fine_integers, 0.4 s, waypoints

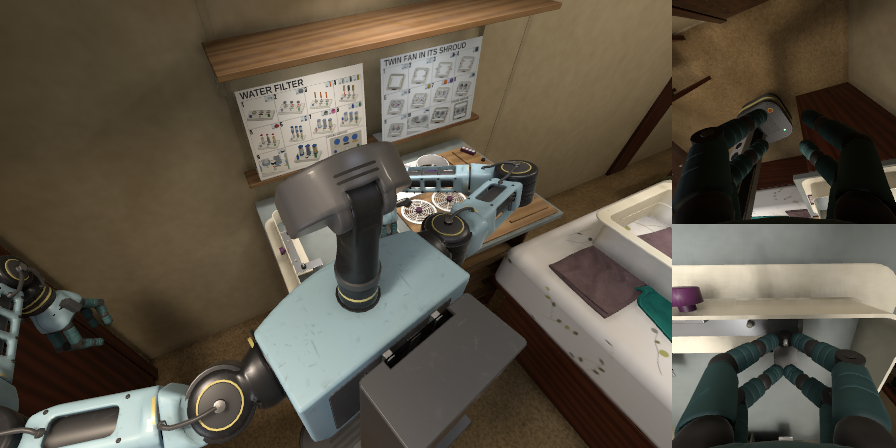R 349 -334 49, 1 8 -100, -97 23 1, 11, tips 18 -12 131, 19 15 130, -19 6 129, -19 -8 129. L 453 445 178, -9 -15 -98, 86 -50 0, 33, tips 18 25 131, 19 -25 131, -19 -25 131, -19 25 131. Base. Camera -153 162 828, 59 -38 -72, -59 -81 -6
34886,-33449,4925,-19126,24172,821,1068,1825,-1227,13087,1857,1461,13038,-1857,647,12855,-1857,-837,12893,45258,44457,17796,26380,15194,-2351,3301,1845,2471,13121,1857,-2450,13090,-1857,-2479,13100,-1857,2490,13106,0,0,0

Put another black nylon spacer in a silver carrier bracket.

34975,-33427,4890,-18996,24281,824,1029,1825,-1328,13089,1857,1561,13039,-1857,747,12855,-1857,-937,12893,45271,44427,17794,26372,15188,-2362,3262,1845,2474,13118,1857,-2461,13087,-1857,-2488,13096,-1857,2494,13100,-4,-5,3
